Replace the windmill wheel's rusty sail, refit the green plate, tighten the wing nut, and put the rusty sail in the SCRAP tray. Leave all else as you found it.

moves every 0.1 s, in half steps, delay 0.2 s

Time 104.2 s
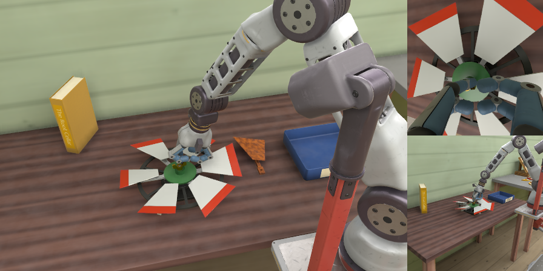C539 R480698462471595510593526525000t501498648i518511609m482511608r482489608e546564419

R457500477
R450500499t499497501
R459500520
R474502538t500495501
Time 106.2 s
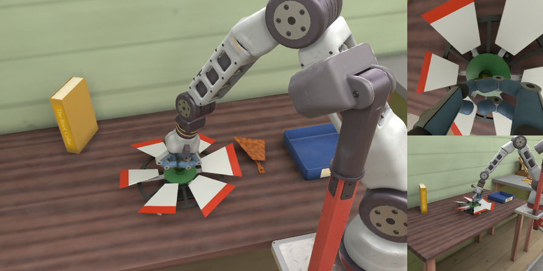C539 R471698457471595510593526525000t500512640i518511609m482511608r482489608e541566417

R510456510t497492503
R524458522t500495503
R524472522t500497503
R512488511t501497502
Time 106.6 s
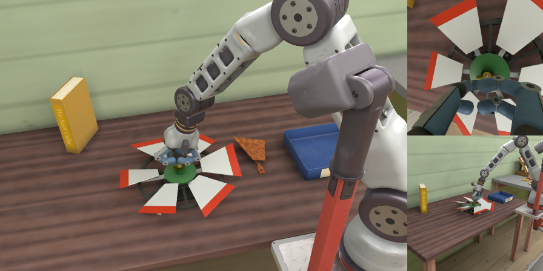C539 R472691458471595510593526525000t499503644i518511609m482511608r482489608e546563415

hold
Rt501499501
hold
Rt501497501i500501504m500501504r500499504
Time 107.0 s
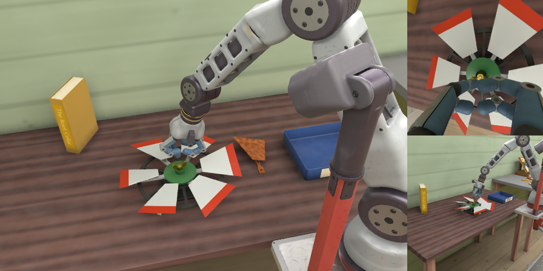C539 R475688461471595510593526524000t500500647i518511609m482511608r482489608e548562415

Rt505479506i500509521m500509521r500491521
Rt510454507i500533537m500533537r500467537
Rt515439500i500549533m500550533r500450533
Rt511451495i500552516m500552517r500448516
Rt506469492
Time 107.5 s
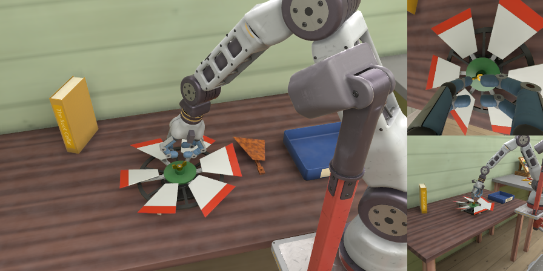C539 R475688461471595510593526524047t507468655i518530639m482530639r482470639e548562415

Rt504487495i500516498m500515498r500484498
Rr500495499
hold
R500500500503482495500t501504500i500497500m500497500r500504500
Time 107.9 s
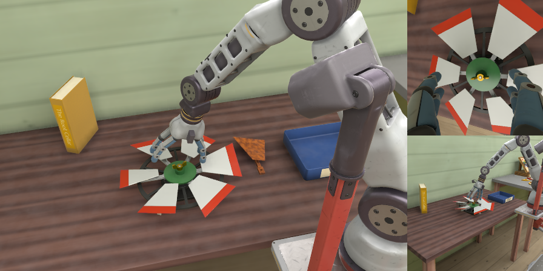C539 R475688461471595510593526524126t517427647i518573647m482573647r482427647e548562415

R499502502511452488500t500508500i500493500m500494500r500508500
R499506502514430483500t500510500i500490500m500491500r500510500
R499504502513424482500t500510500i500489500m500490500r500510500
R499502502510422482500t500508500i500489500m500490500r500510500
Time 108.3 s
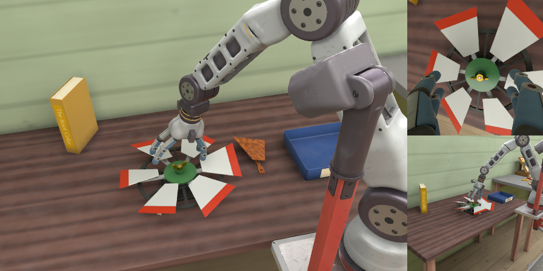C539 R475689461474596508586519547120t519432647i518568647m482568647r482432647e546563416

R500504500510422482500t500506500i500489500m500489500r500511500
R500504500509422484500t500505500i500489500m500489500r500511500
R497502500509422484500t500506500i500489500m500489500r500511500
R497504500507422483500t500507500i500489497m500489498r500511497
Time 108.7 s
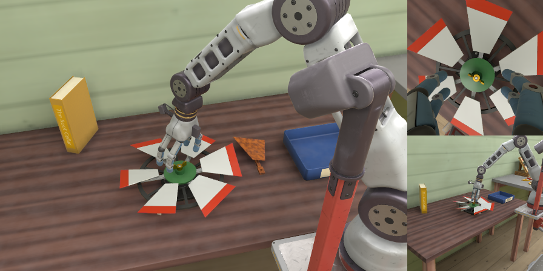C539 R475690461484599503546505589096t519443647i518555647m482555647r482445647e543566418

R498504499504422483500t500507500i500489493m500489494r500511493
R499504502503428485500t500508499i500489488m500489489r500511488
R499508502502438487500t500508497i500490487m500489487r500510487
R500510500501456491500t500509493i500490490m500490489r500510490
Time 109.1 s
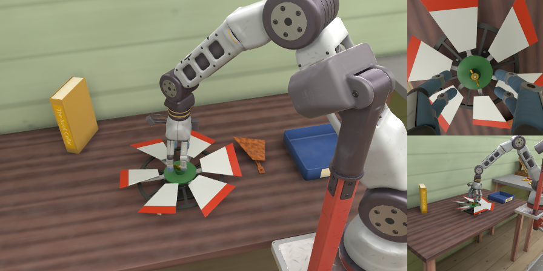C539 R475690461495600501489499599073t519451647i518540642m482541643r482460642e539569419

R500512500500480497500t500509490i500490495m500490494r500510495
R500514500t500509488i500490499m500490498r500510499
R500514500t500510491i500490500m500490500r500511500
R500512500500500500500t500509495i500489500m500489500r500511500
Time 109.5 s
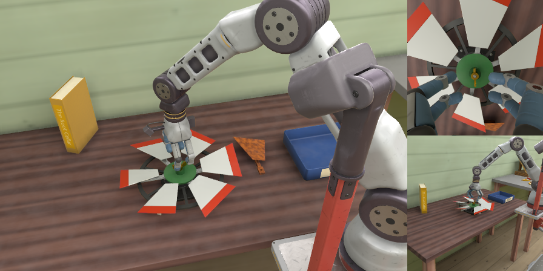C539 R475693461500600500463500593048t518463638i518527631m482528631r482473631e537571420

R500514500t500507498i500494500m500495500r500505500
R500514500t500506500i500495500m500495500r500504500
R500514500t500505500
R500514500t500507500
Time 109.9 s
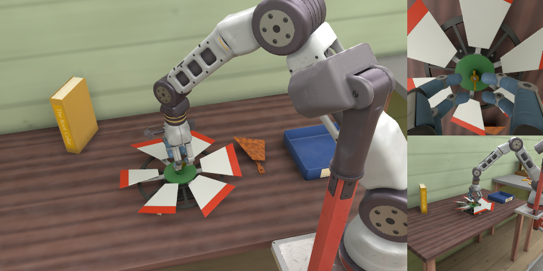C539 R475696461500600500463500593027t518474631i518517631m482518631r482483631e535572421

R500514500t500506500
R500512500t500506500
R500514500t500502499i500498499m500497499r500503499
R500514500t500505496i500492495m500491495r500509495
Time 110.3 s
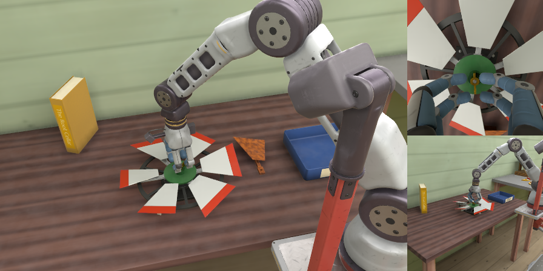C539 R475699461500600500463500593018t519481631i518515631m482515631r482484631e534573422

R500514500t500500499i500500499m500499499r500501499
R500510500t500501501i500503501m500503501r500498501
hold
hold
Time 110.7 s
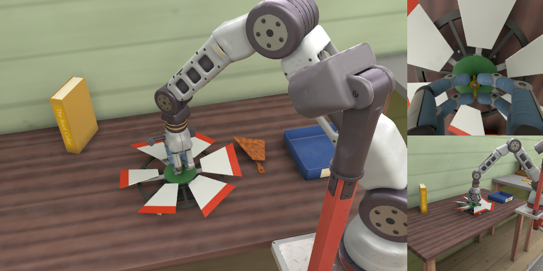C539 R475702461500600500463500593011t518485629i518511629m482511629r482489629e533574423

hold
Rt500504500i500497500m500497500r500503500
Rt500506500i500495500m500495500r500505500
hold
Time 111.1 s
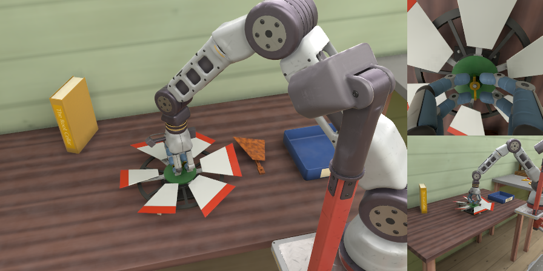C539 R475702461500600500463500593013t519486631i518515631m482515630r482486630e533574423

Rt500504500i500495500m500495500r500505500
Rt500503500i500495500m500495500r500505500
Rt500498500i500495500m500495500r500502500
Rt500500499i500499499m500499499
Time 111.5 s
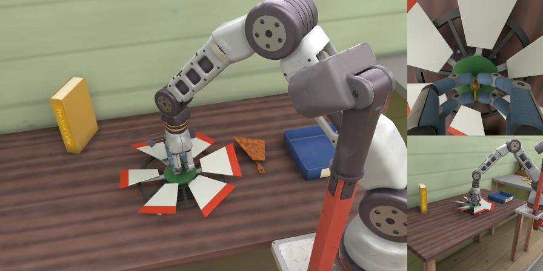C539 R475702461500600500463500593002t519491631i518509631m482509631r482491631e533574423

Rt500508494i500488492m500488492r500513492
Rt500517488i500478482m500478482r500524481
Rt500520484i500472474m500471474r500530473
R500500500500512500500t500519485i500472475
R500498500500532500500r500529474
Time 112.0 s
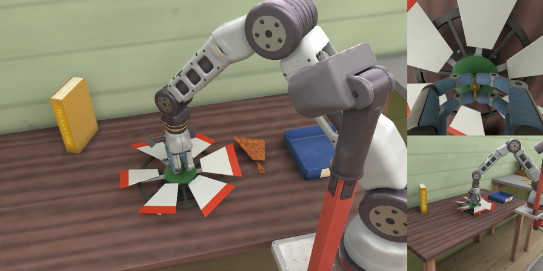C539 R475702461500600500463500593000t519492630i518507630m482508630r482492630e533574423

R500498500500546500500
R500500500500498500500
hold
hold
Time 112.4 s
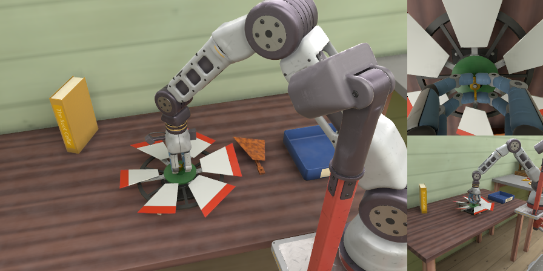C539 R475702461500600500481500598000t519492630i518507630m482508630r482493630e533574423

hold
hold
R500500500500506500500
R500500500500512500500
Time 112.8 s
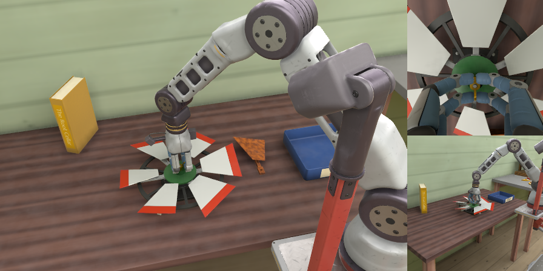C539 R475702461500600500473500596000t519493630i518508630m482507630r482492631e533574423

R500500500500514500500
R500500500500516500500
R500500500500518500500
R500500500500518500500
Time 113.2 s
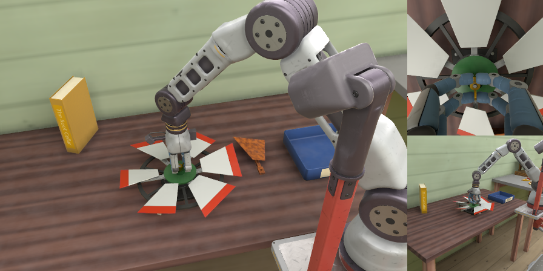C539 R475702461499600500481500598000t519492630i518507630m482508630r482493631e533574422

R500500500500514500500
R500500500500510500500
R500500500498508499500
R500500500498508499500
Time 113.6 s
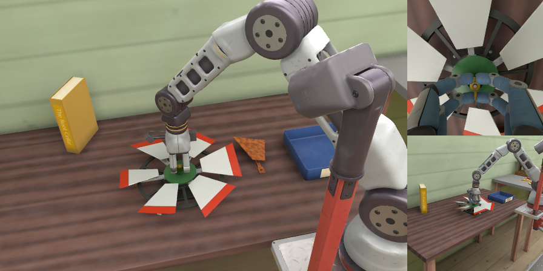C539 R475702461499600501489499599000t519492630i518507630m482508630r482493631e533574422

R500500500502500501500
R500500500502498501500
hold
hold
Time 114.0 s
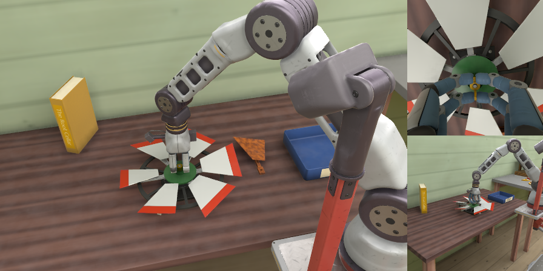C539 R475702461499600501489499599000t519492630i518507630m482508630r482492631e533574422

hold
Rt500513491i500479485m500479485r500521484
R500498500t500503498i500494497m500494497r500506497
R500496500t500499500i500500501m500499500r500501500
R500496500i500501500m500501500r500499500
R500494500t500499500
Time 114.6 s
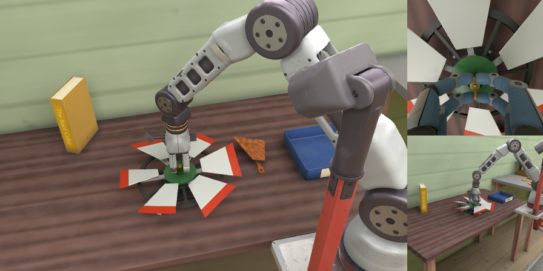C539 R475702461499600501490499599000t519491630i518507631m482508631r482492631e533574422

R500492500t500499499i500501499m500501499r500499499
R500480500t500497499i500504499m500503499r500496499
R500468500t500492500i500509499m500508499r500491499
R500458500t500490501i500511500m500510500r500489500
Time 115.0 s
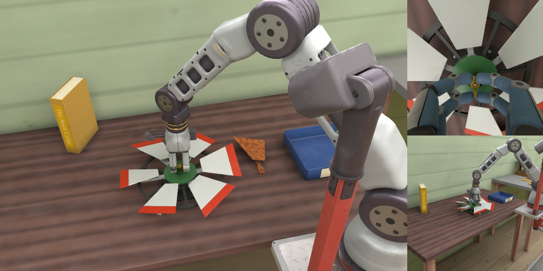C539 R475700461499600501490499600004t519489630i518510630m482510631r482490631e534573422

R500458500t500489501i500511500m500511500r500489500
R501472498t500494500
Ri500504500
hold
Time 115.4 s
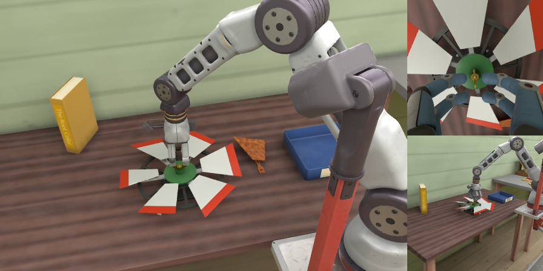C539 R475691461499600501490499600028t519477631i518522630m482522630r482478630e538570419

hold
R526486516498500503500
R553472532498500506500t500496500i500504500m500504500r500496500
R575474546496500509500t500492501i500507500m500507500r500493500
R587488554493498510500t500490503i500510503m500510503r500490503
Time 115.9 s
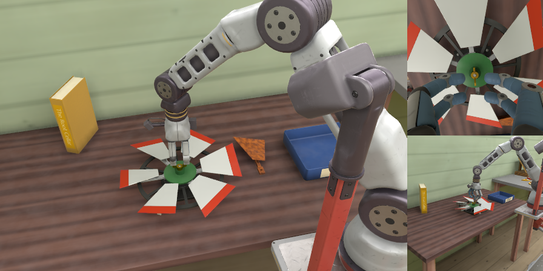C539 R479689463498600500490500600030t519477631i518523630m482523630r482477630e542567420

R596496558494496513500t500489507i500511507m500511507r500489507
R596498558495496514500t500490510i500512511m500512511r500488511
R598500559500496514500t500491512i500509512m500509512r500491512
R596502558501496516500t500491509i500511509m500511509r500489509
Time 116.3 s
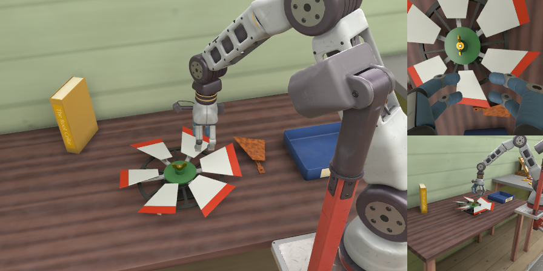C539 R498687474488599495488503599054t519464636i518535635m482535635r482465635e556563425

R597506556504496515500t500490505i500511505m500510505r500490505
R594514554507494515500t500490501i500511502m500511502r500489502
R582530547505494513500t500489500i500511501m500511501r500489501
R566548542501494508500t500488500i500511500m500511500r500489500
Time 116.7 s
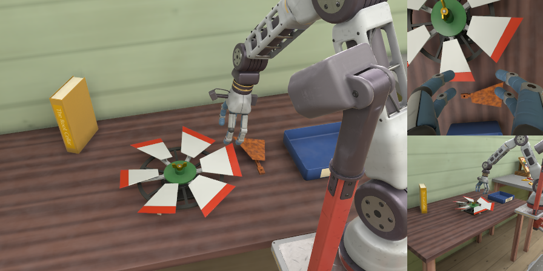C539 R518688487476597496485500599081t519452647i518549646m482549646r482451646e568561430

R548558529499494504500t499488500i500512500m500511500r500488500
R532558520499494502500t499488500i500512500m500512500r500488500
R521552512497496500500t500490500i500511500m500511500r500489500
R514542508t500493500i500506500
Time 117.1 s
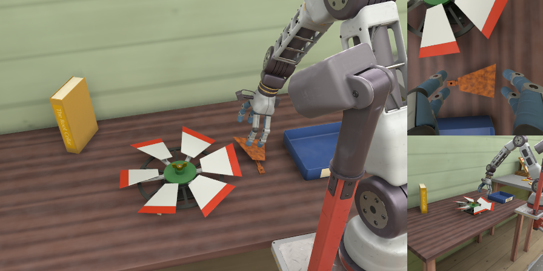C539 R531698495470595496481499598110t518437647i518563647m482562647r482437647e571567441

R508524503498500499500
R502508501
hold
hold
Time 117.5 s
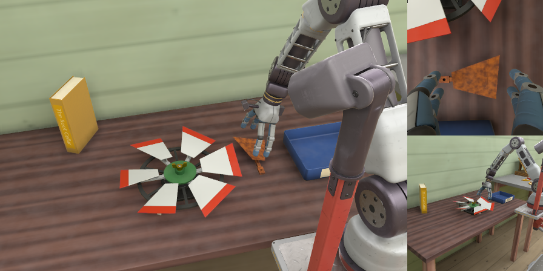C539 R534705496470595493479500598126t518428647i518571647m482572647r482428647e571570446

R500516500
R498534499499500502500
R498538499
R501532498
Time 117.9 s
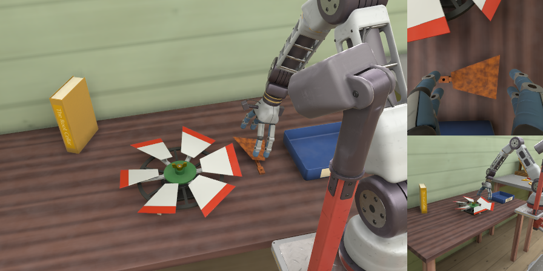C539 R534708496470595493480500598126t518428647i518571647m482572647r482428647e570572448

R500526500
R500520500
R500510500
hold
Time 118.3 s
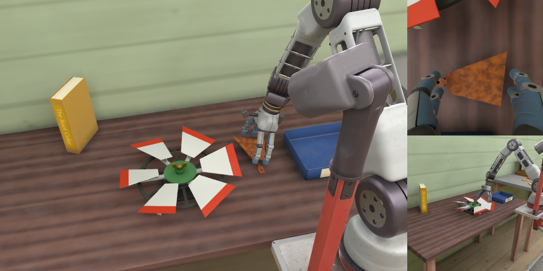C539 R534714496470595493479501598126t518428647i518571647m482572647r482428647e569575452

hold
Rt500502500i500499500m500499500r500501500
Rt500505500i500495500m500495500r500504500
Rt500508500i500492500m500492500r500508500
Rt500510500i500490500m500490500r500510500
Rt500505500i500499500m500499500r500501500
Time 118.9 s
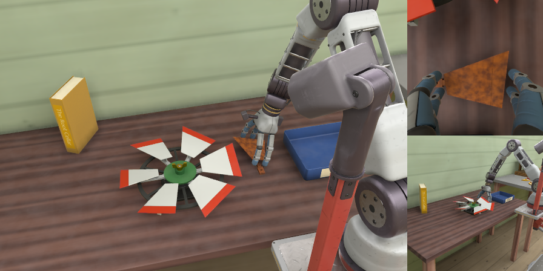C539 R534715496470595493479501598117t518433647i518566647m482567647r482433647e569576452

Rt500501501i500495501m500495501r500504501
R500498500i500494502m500494502r500504502
R500496500t500503501i500491502m500492502r500507502
R500492500i500494501m500494501r500506501
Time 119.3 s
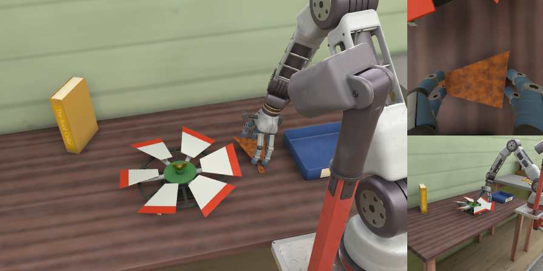C539 R534715496470595493479501598111t518436647i518563647m482563647r482436647e569575452

R500478500r500507501
R500460500500498500500
R503442500504492501500
R507428500510484502500
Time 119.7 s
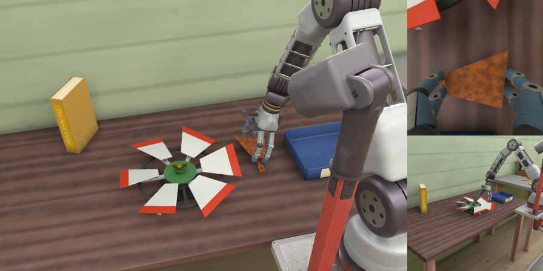C539 R534710496470595493479501598110t518436647i518562647m482562647r482436648e570573449

R511420498515476503500
R517422497516472501500
R524430497516470499500
R534444500512468496500
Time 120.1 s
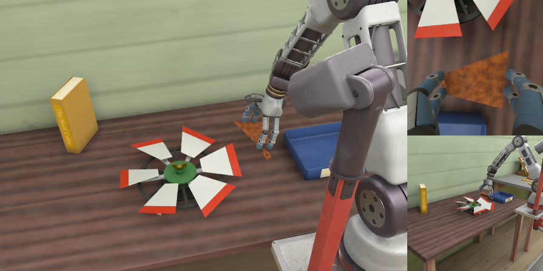C539 R536694496469595498463490593110t518436647i518563647m482563647r482436648e575563437

R546458501509466494500
R556470500507466493500
R572480499505466493500
R583492500501466491500
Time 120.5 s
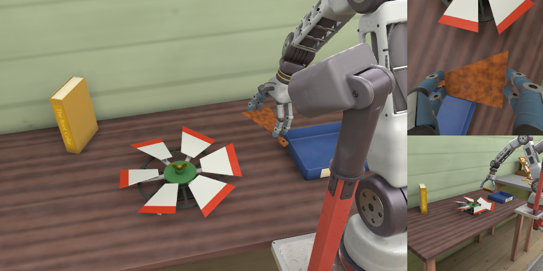C539 R546684496473596498441485579110t518436647i518563647m482563647r482436648e581558430

R590498500500466490500
R593500499497466490500
R598502500495466489500
R598510500494466491500
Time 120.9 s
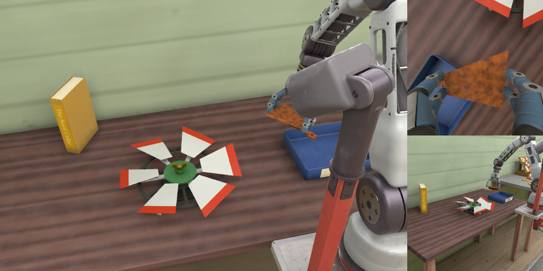C539 R565683495479598492422489561110t518436647i518563647m482563647r482436648e587558431

R588522500490468493500
R575536501487472494500
R556544500486478495500
R540546502488482496500
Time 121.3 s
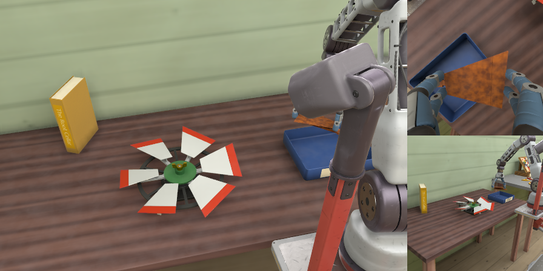C539 R585687495487597481409496541110t518436647i518563647m482563647r482436648e593562437

R528544502490488498500
R519536501491492499500
R510522500
hold
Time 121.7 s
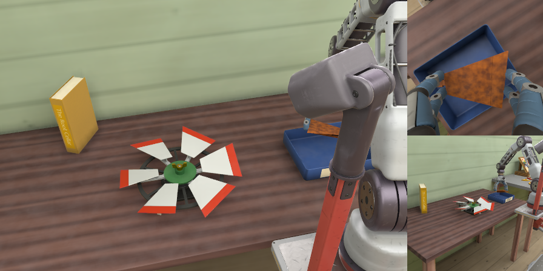C539 R592696495491596472405500532110t518436647i518563647m482563647r482436648e595568447

R500500500500500500500
hold
R498502499
R500516493497500500500
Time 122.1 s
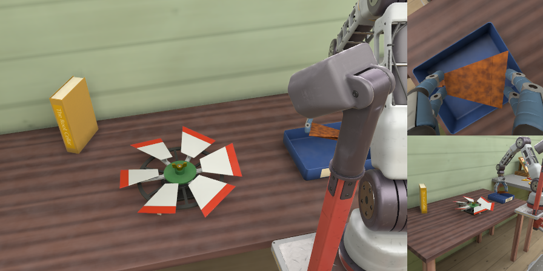C539 R592697495491595471405500531110t518436647i518563647m482563647r482436648e596569448

R502534487
R502548490497500500500
R501552496
R500548500
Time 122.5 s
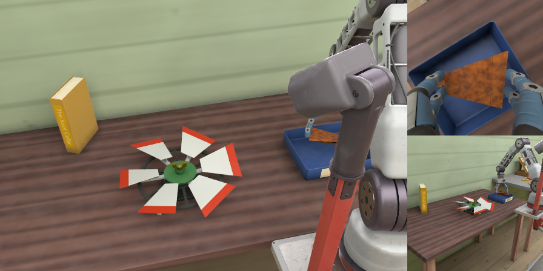C539 R592704493491595470405500531110t518436647i518563647m482563647r482436648e596572451

R500540500
R500530500
R500520500
R500510500
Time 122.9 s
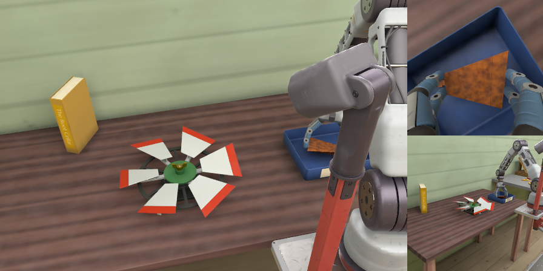C539 R592713493491595469405501531110t518436647i518563647m482563647r482436648e596576457

R500504500
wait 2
R500500500t500502500i500497500m500497500r500503500
R500498500t500499500i500500501m500500501r500500501
Ri500501500m500501500r500499500
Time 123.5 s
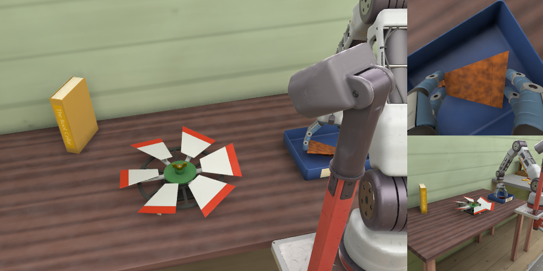C539 R592714493491595469405501531110t518436647i518562647m482563647r482436648e596577457

R500498500
R500496500t500499500i500501500m500501500r500499500
R500492500
R500476500t500495500i500505500m500505500r500495500
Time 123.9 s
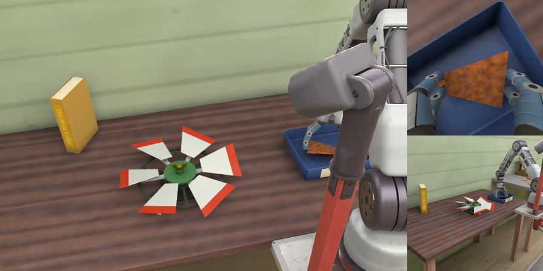C539 R592714493491595469405501531113t518435647i518564647m482564647r482435647e596577457

R500458500t500495500i500506500m500506500r500495500
R501440496t500496500
R500428490i500503500
R499418477m500501500r500499500
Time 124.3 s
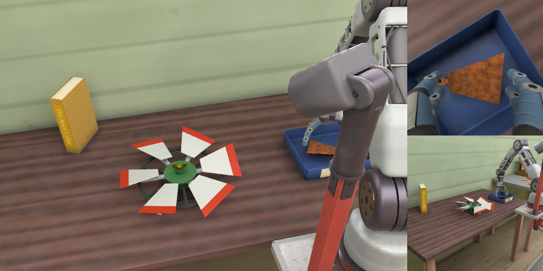C539 R592707493491595470405501531124t518430647i518570647m482570647r482430647e596572452

R501414464497500500500r500499499
R501414457
R499416456496500499500
R500422458
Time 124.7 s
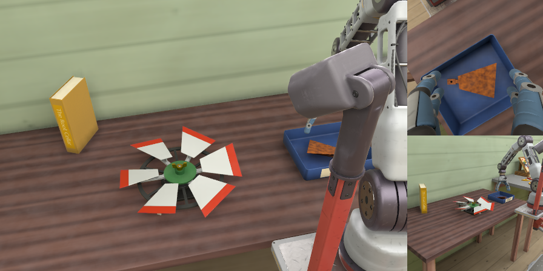C539 R593689487491595469405501531126t518429647i518572647m482571647r482429647e596561437

R499428463
R499438467502500501500
R500448473
R501470484
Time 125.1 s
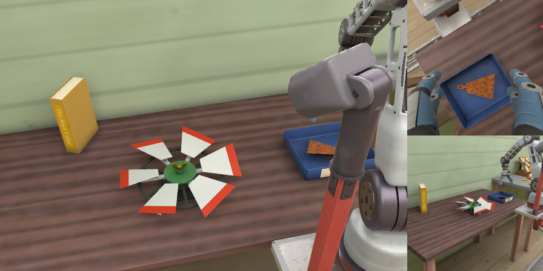C539 R592672478491594468405501531126t518429647i518572647m482571647r482428646e595554422

R501490496500500500500
R500500500
hold
hold
